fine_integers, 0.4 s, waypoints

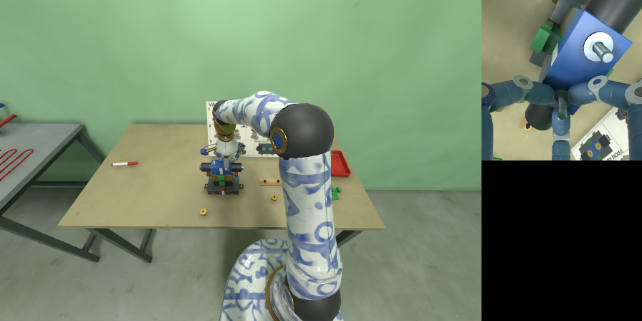R 499 207 177, 1 1 -100, 100 -1 1, 16, tips 0 -17 132, 13 7 132, -14 7 132. Base. Head 0 48. Camera 19 151 732, 67 0 -74, 0 -100 0
49855,20656,17714,-22322,-22067,-198,1592,0,-1703,13154,1347,732,13220,-1373,723,13186,0,0,0,15,8388

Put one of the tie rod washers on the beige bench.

49858,20669,18532,-22355,-22137,-115,192,0,-1187,12876,546,338,12642,-564,335,12699,-17,-21,-4,18,8387
